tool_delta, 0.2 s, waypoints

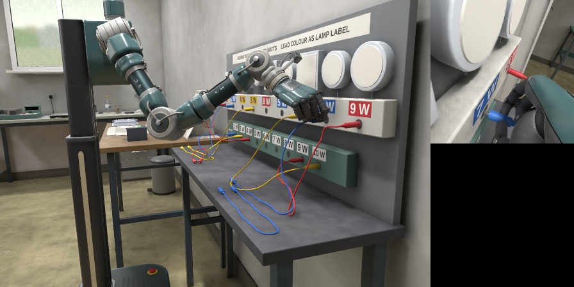R 261 101 802, 44 90 4, 35 -13 -93, 1, tips 17 35 106, 19 56 108, 6 45 63, -10 43 56, -22 42 51. Base. Camera 1085, 0 18 98, 100 3 0

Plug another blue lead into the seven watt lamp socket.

R495499498500500500499t503513494i503485491r500500500l501499501 B500500500
